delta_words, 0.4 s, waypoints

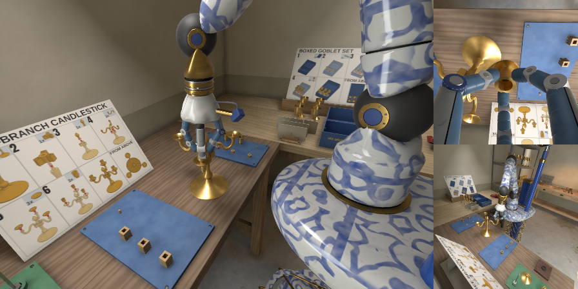R -47 265 436, -4 100 5, -87 -1 -50, 25, tips 0 -18 146, 16 8 144, -24 10 147. Base. Camera 1274, -2 50 87, 100 5 0

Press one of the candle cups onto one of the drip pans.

R right 14 up 39 away 57 tipnear 1 tipright 1 open 24t500486501i511507502m496506499 B500500500
